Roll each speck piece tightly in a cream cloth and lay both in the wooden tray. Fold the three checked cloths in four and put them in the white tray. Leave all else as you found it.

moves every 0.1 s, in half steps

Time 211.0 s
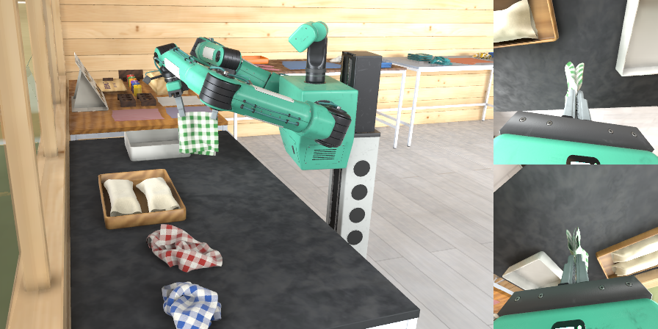C519 R472610692476597500500500400004e459562777 L444610692523597500496500600003e484570611

B507437486
B506441487
B506446488
B505453489
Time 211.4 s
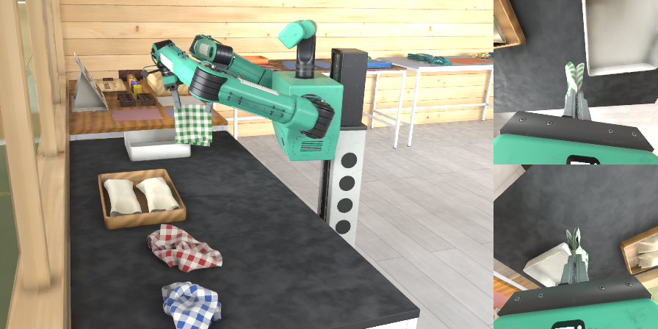C519 R464610719476597500497500400004e455562805 L437610721523597500500501600003e473570639

B504461491
B503468493
B503475495
B502483496
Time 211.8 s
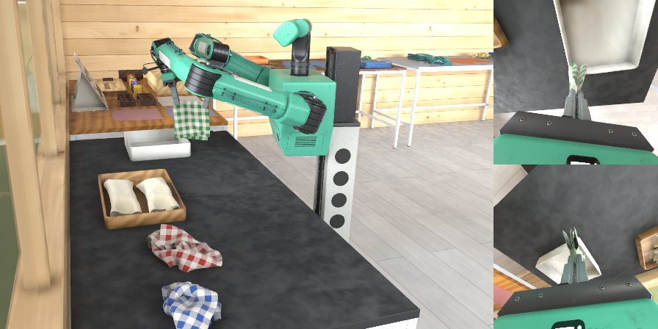C519 R461610734476597501495500400004e453562821 L434610735523597499502500600003e468570654

B501491498
hold
hold
hold
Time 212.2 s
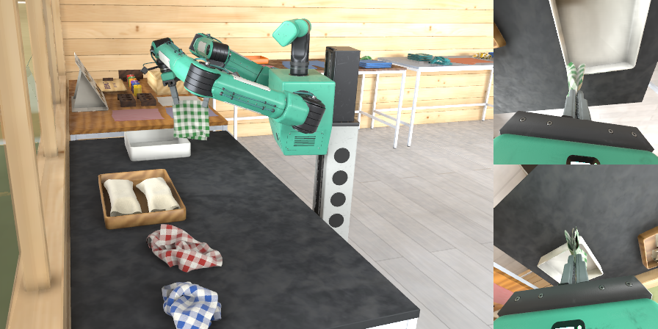C519 R461610735476597501495500400004e453562824 L433610736523597499502500600003e467570657

hold
hold
hold
hold
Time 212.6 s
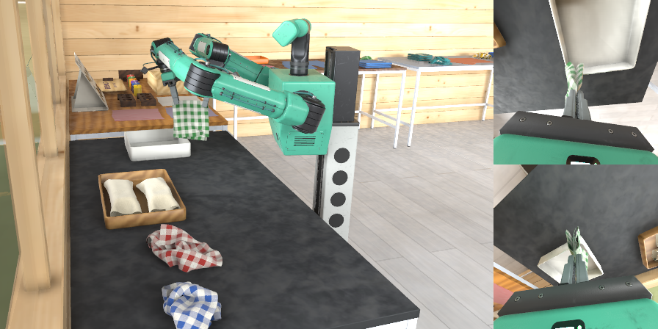C519 R461610735476597501495500400004e453562824 L433610737523597499502500600003e467570657

hold
hold
hold
hold
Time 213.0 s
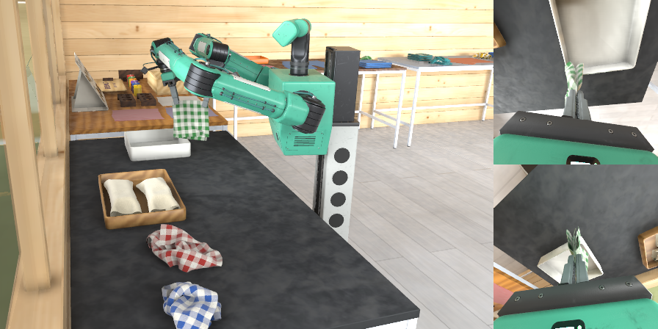C519 R461610735476597501495500400004e453562824 L433610737523597499502500600003e467570657

hold
hold
hold
hold
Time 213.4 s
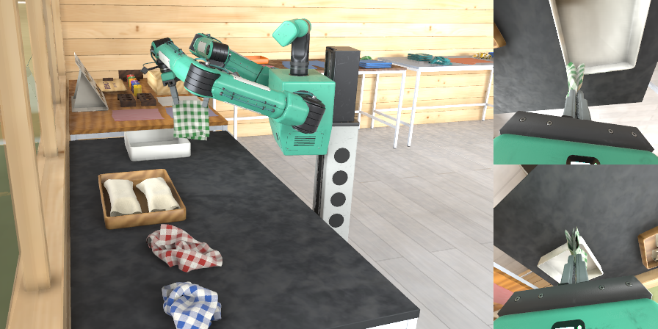C519 R461610735476597501495500400004e453562824 L433610737523597499502500600003e467570657

hold
hold
hold
hold
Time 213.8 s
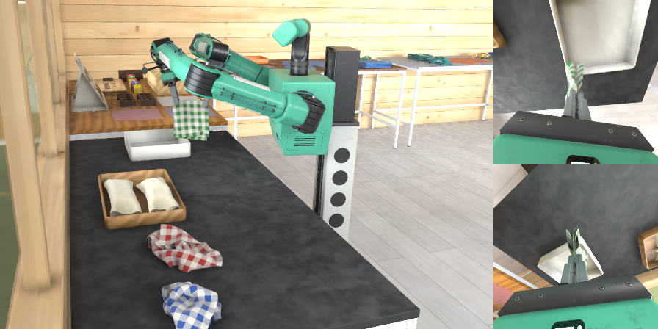C519 R461610735476597501495500400004e453562824 L433610737523597499502500600003e467570657

hold
hold
hold
hold
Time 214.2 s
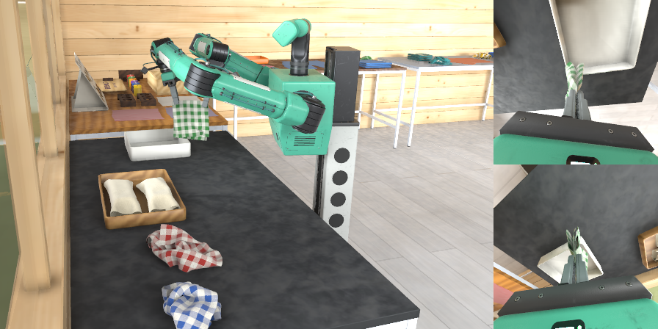C519 R461610735476597501495500400004e453562824 L433610737523597499502500600003e467570657

hold
hold
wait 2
R491498504500498500500 L490498501500498500500
R476498510502494501500 L476498503502494501500
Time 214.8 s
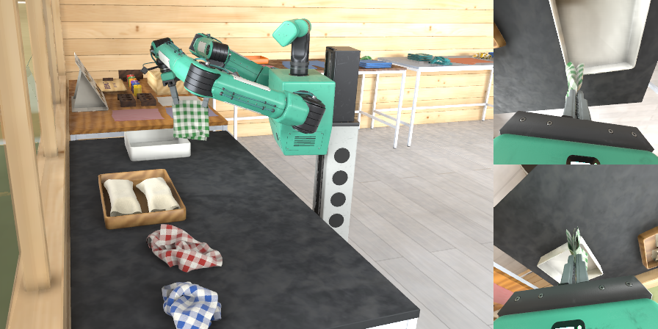C519 R460610735476597501495500400004e453562825 L433610737523597499501500600003e466570658

R451498518504488500500 L452498508504488500500
R430498527506484501500 L431498512504484500500
R414498539508480502500 L415498521507480499500e483512555
R408498550509478500500 L408498529509478500500e486506566
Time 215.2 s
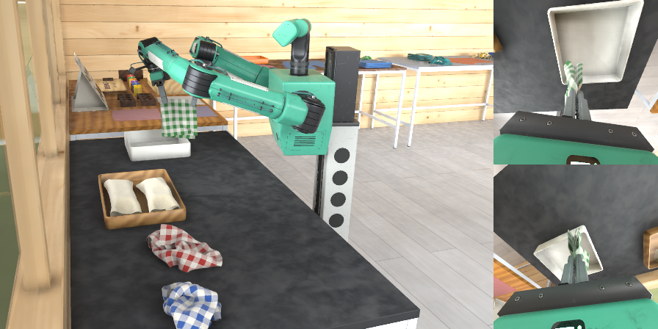C519 R449610739476597502504503400004e452566831 L421610738523597504493498600003e464573665

R412498559511478501500 L413496536511476504500
R420500565512478502500 L423498544513476505500
R429506575516478504500 L431506553515478506500
R432514581518478505500 L437514563518480505500
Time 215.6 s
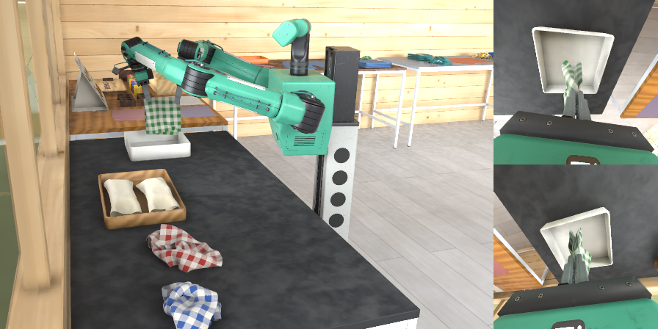C519 R429611754475597506522512403004e454571842 L402611748520596518475488596003e461575679

R441522582518482505500e514516549 L447524567518482505500
R451530576517486507500e514516544 L453532563517484507500
R466538557513492505500 L467538550513490505500
R480544537508496502500 L480544537
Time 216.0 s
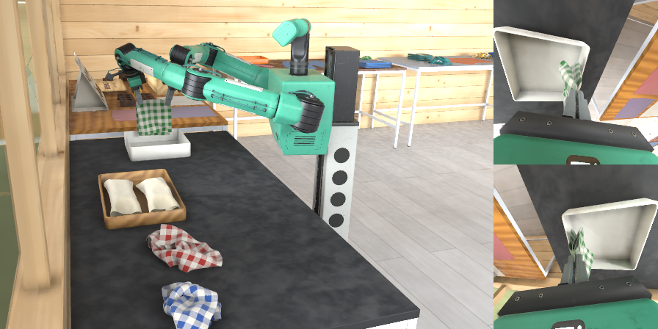C519 R419616768470595513531523408004e457575851 L392616759515595529466478591003e460581692

R490546517503498502500 L488546521505498503500
R497542505503500502500 L496542507
R508534486503500502500 L506532485503498502500e495516468
R514526467 L516526468
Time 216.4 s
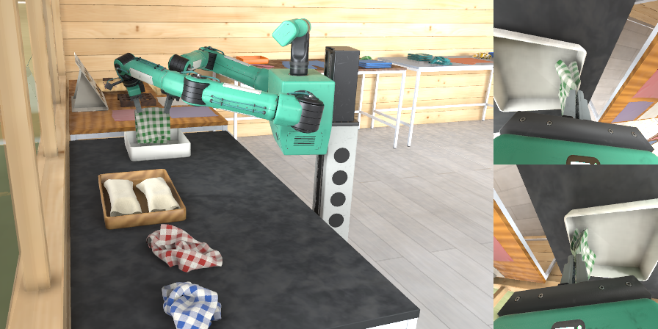C519 R417627771469594516532526409004e456579852 L390626763513594532465474590003e459586691

R516522459503500502500 L517522457503500502500
R516524459504500500500 L516524459506500501500
R515528460506498501500 L515526460506500501500
R514528462505498503500 L516528463506500501500
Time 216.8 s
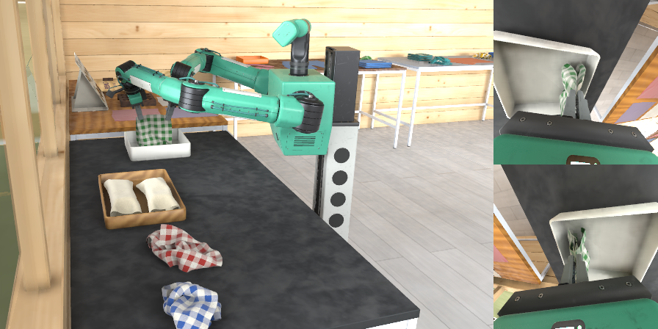C519 R419632763469593519532529410004e452581844 L393632754512593535465471589003e458589676

R516530463505500503500 L516530463506500501500
R516530463505500503500 L515532460506500501500e504522447
R514532462 L514532462
R513534464504500500500 L513532464503500502500
